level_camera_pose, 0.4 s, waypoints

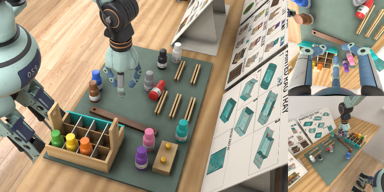R -50 672 694, 1 100 -1, 85 -1 -53, 37, tips 0 -27 147, 23 13 147, -23 13 147. Base. Camera 821, 1 72 70, 100 -2 0
R487668424501600499585499447037t500500500i500500500m500500500 B500500500

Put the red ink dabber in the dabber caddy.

R506671454501600500595499469037
